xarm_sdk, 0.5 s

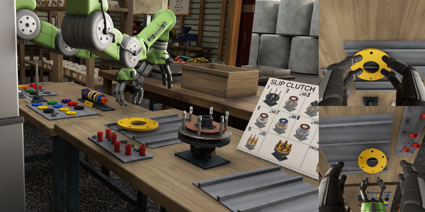R 514 9 1024, 2 19 -98, -99 13 0, 126, tips 19 -73 147, 18 74 147, -18 74 147, -18 -74 147. L 535 173 920, -2 -19 -98, 99 -13 0, 45, tips 18 31 147, 18 -30 147, -18 -30 147, -18 30 146. Base. Camera -420 -1002 1250, 68 70 -22, 73 -69 6
right.set_servo_cartesian([514.5, 8.9, 1024.0, 179.8, 11.1, -97.3])
right.set_gripper_position(850)
right.move_thumb(18.8, -73.5, 147.2)
right.move_index(18.4, 73.9, 147.0)
right.move_middle(-18.4, 74.2, 146.7)
right.move_ring(-18.4, -74.1, 146.9)
left.set_servo_cartesian([534.5, 172.8, 919.8, 179.9, 10.9, 82.6])
left.set_gripper_position(301)
left.move_thumb(18.2, 30.6, 146.6)
left.move_index(18.4, -30.1, 146.5)
left.move_middle(-18.4, -30.1, 146.7)
left.move_ring(-18.4, 30.4, 146.5)
base.move(0.0, 0.0, 0.0)

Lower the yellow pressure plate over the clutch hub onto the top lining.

right.set_servo_cartesian([512.2, 14.2, 1025.0, 180.0, 10.9, -97.3])
right.move_thumb(18.8, -72.9, 147.1)
right.move_index(18.4, 73.1, 147.1)
right.move_middle(-18.4, 73.6, 146.6)
right.move_ring(-18.4, -73.7, 147.0)
left.set_servo_cartesian([532.6, 177.8, 920.0, 179.8, 11.0, 82.7])
left.set_gripper_position(304)
left.move_thumb(18.2, 30.9, 146.7)
left.move_index(18.4, -29.5, 146.8)
left.move_middle(-18.4, -30.5, 146.7)
left.move_ring(-18.4, 30.9, 146.5)
base.move(0.1, 0.2, 0.0)
